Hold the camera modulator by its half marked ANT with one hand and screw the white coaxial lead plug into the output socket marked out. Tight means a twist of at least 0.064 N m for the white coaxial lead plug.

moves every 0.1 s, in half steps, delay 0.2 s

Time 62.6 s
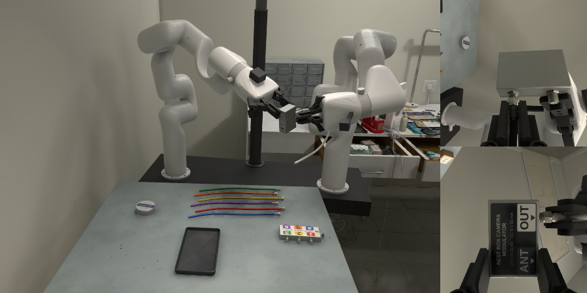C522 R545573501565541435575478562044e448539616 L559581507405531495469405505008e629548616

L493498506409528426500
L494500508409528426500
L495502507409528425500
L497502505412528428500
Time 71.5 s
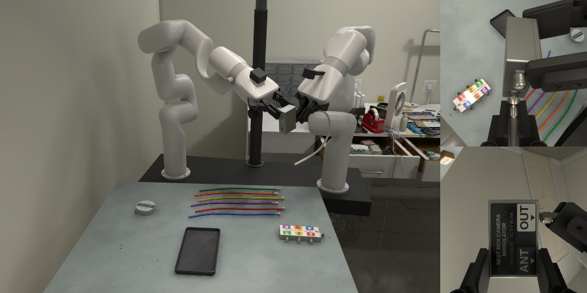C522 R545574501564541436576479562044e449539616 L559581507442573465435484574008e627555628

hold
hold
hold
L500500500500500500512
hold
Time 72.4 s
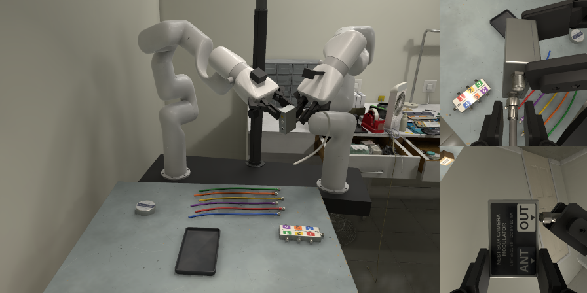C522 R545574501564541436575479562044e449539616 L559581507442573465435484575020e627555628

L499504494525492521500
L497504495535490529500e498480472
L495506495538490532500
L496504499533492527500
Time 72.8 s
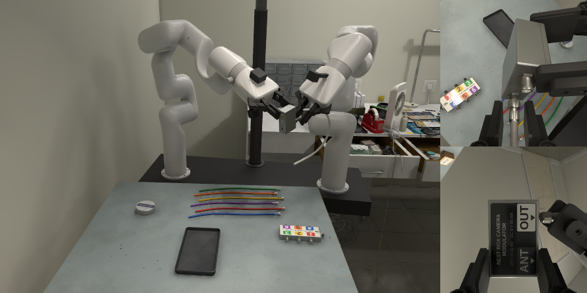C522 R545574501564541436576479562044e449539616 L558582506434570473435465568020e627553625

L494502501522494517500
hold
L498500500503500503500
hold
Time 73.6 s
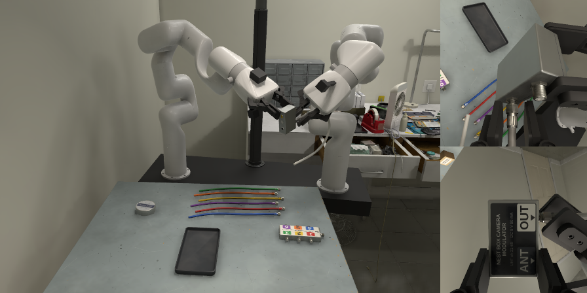C522 R545574501564541436576479562044e449539616 L557582506425564482439445557019e627550621

hold
L500500500498500498500
L500498502490504490500
L498500502479506482500
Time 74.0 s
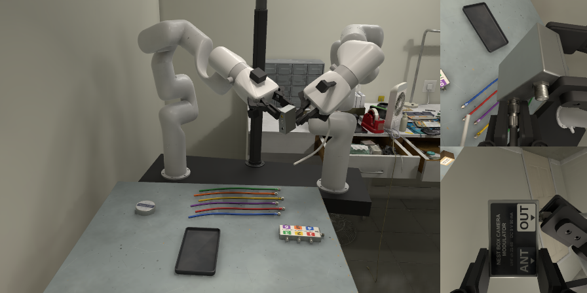C522 R545574501564541436575479562044e449539616 L557582506426564481439446557011e627550621

L498500502470508476500
L498500502470508476500
L502500500472510478500
L502500500477508481500
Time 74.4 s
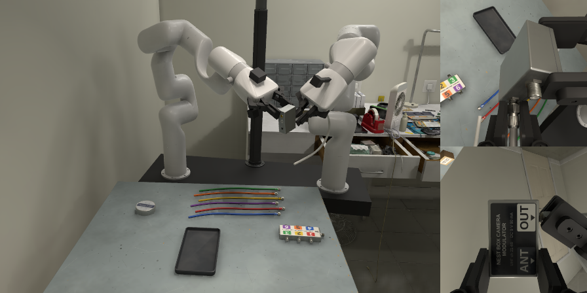C522 R545574501565541436575479562044e448539616 L557582506434570473435465568011e627553625

L502500500485506487500
L500500500
hold
hold
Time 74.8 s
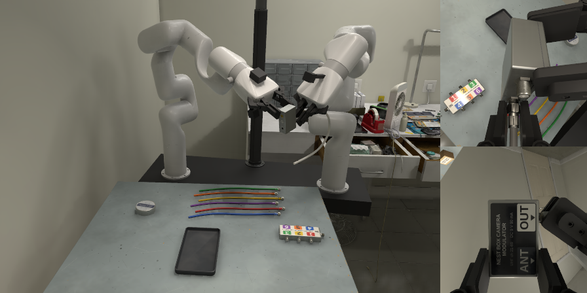C522 R545574501565541436576479562044e449539616 L558583506439573468435479573011e626554626

hold
hold
L500500500498500500529
hold
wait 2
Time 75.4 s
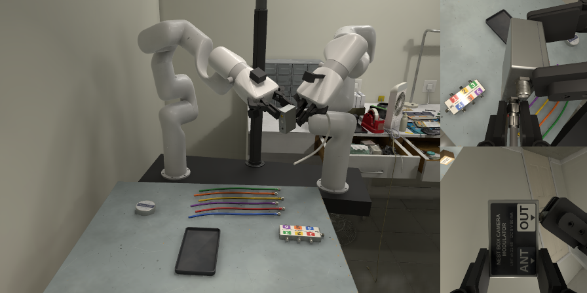C522 R545574501564541436576479562044e449539616 L557582506439572467435479573020e626554627

hold
hold
L500498500
L505488503
L513474503
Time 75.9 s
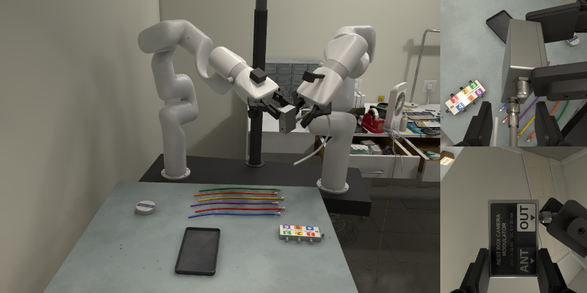C522 R545574501564541436576479562044e449539616 L557583506439572467435479573041e626554627

L527452508
R500498498 L539432516
R492494492 L548422522
R483488479 L552420523
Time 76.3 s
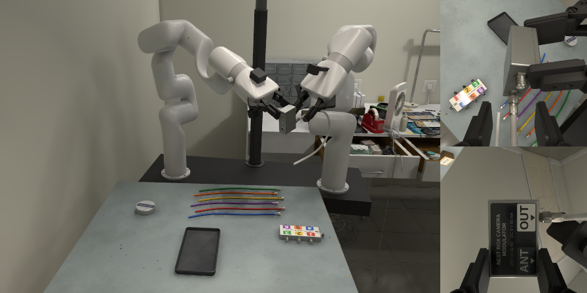C522 R545574500565541436575479562044e449539616 L563572508439572467435479573041e627555628

R462486461 L555424524
R447488447500500502500 L553424527
R427506435506498515500 L549436526
R416520427512496532500 L540450522
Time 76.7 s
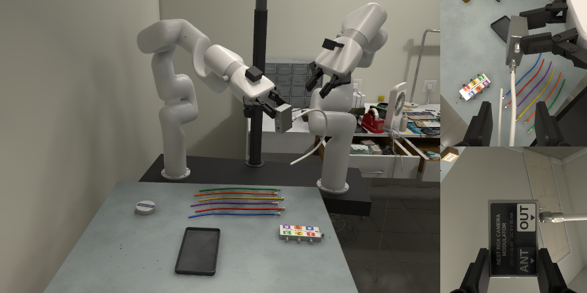C522 R538572494564542436576479562044e448539615 L573558513439572466435479573041e628557630

R405538425519494549500 L528464516
R401548428522490559500 L519474512
R398556431525482562500 L512488506
R399560435525476562500 L504496501
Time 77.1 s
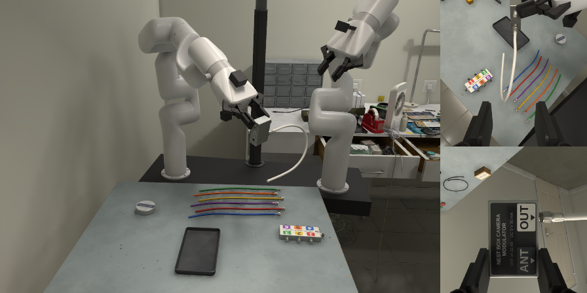C522 R520578479550566444577495564044e453539610 L580550516439572467435479573041e629557630

R400564439525470564500
R405566444525464562500
R407566443524460558500
R407568443525456556500
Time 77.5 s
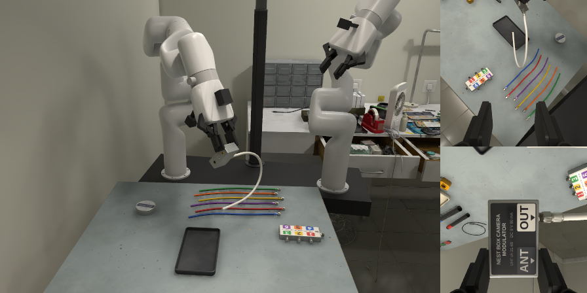C522 R500591467525590465560514579044e460542592 L580549517439572467435479573041e629557630

R408572447525452554500 L500500500
R408572449524448552500 Le492498500
R409576451524446550500
R411576451521446548500
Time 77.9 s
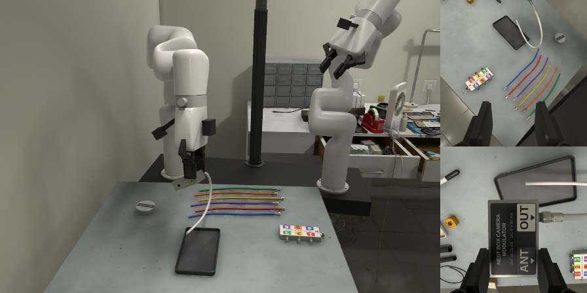C522 R480605457497599486525515596044e466553571 L580549517439572467435479573041e628557630

R410578455519446547500
R413580461516450542500e514542464
R415586468509466529500
R425594478
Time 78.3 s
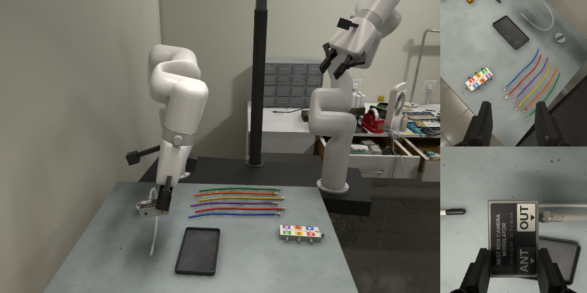C522 R461620448469595494486502599044e468566558 L580549517439572467435479573041e628557630

R437598484
R450594489
R469586491
R478578493
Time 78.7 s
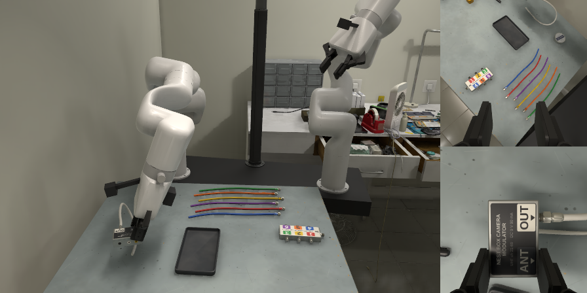C522 R448639445464593494480498598044e466569554 L580549517439572467435479573041e628556630

R485566495
R489556498
R493540497
R496530499
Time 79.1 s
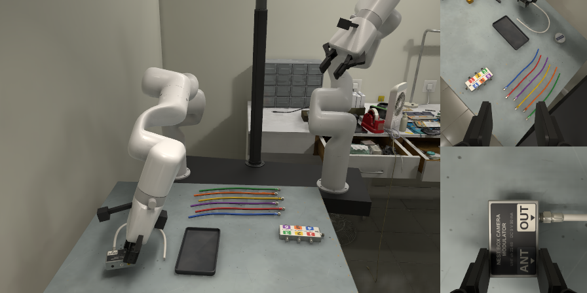C522 R444653444464593493480499598044e466572552 L580549517439572467435479573041e628556630

R498520500
R500512500
hold
hold
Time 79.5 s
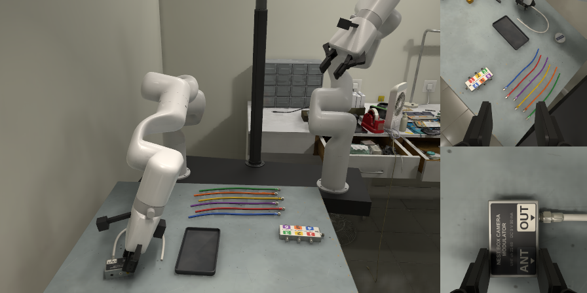C522 R443658444464593493480500598044e466573551 L580549517439572467435479573041e628556630

hold
R500502500500500500531
hold
hold
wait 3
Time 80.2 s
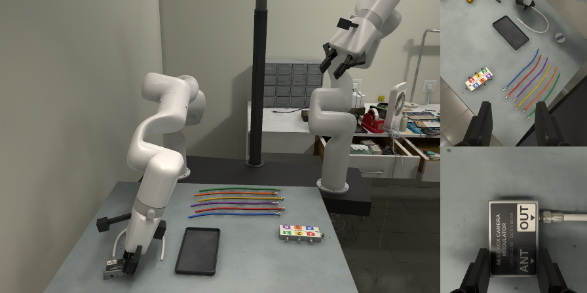C522 R443658443464593493480499598054e466574551 L580549517439572467435479573041e628556630

hold
hold
R502494500
R504486501
R508470500
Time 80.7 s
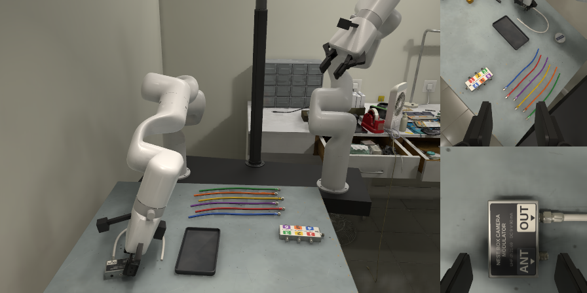C522 R443658444464593493480499598075e466574551 L580549517439572467435479573041e628556630

R513450501
R515430503
R519412504
R519406504
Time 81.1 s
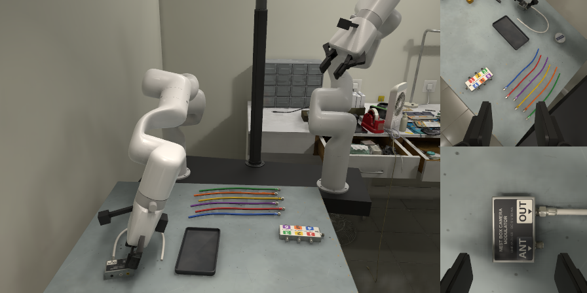C522 R445649444464593493480500598075e466571553 L580549517439572467435479573041e628556630

R519404504
R517408504
R515420505
R511442504
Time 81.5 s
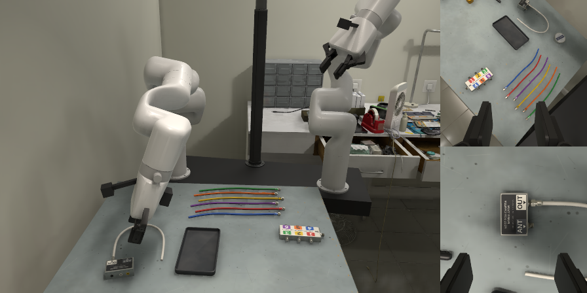C522 R449630444464593492479500598075e466567556 L580549517439572467435479573041e628556630

R507460503
R506472501
R502486502
hold
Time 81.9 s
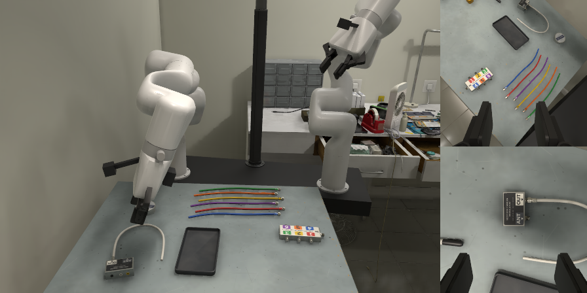C522 R451620445464593493480500598075e466567556 L580549517439572467435479573041e628556630

hold
hold
hold
hold
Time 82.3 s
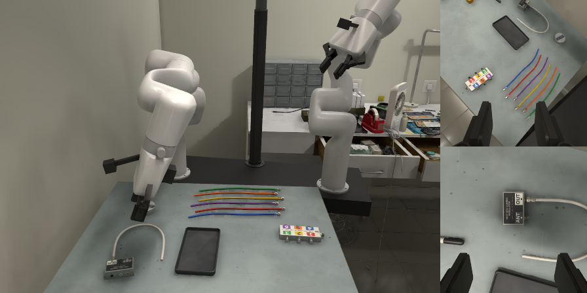C522 R451620445464593493480500598075e466567556 L580549517439572467435479573041e628556630

hold
hold
hold
hold
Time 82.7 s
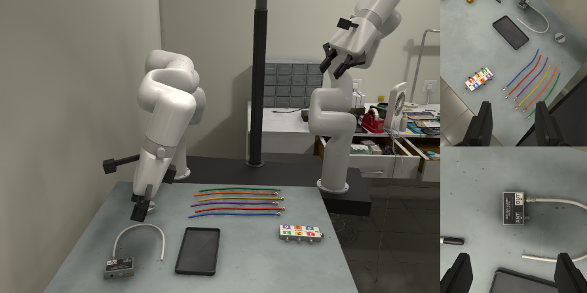C522 R451620445464593493480500598075e466567556 L580549517439572467435479573041e628556630

done
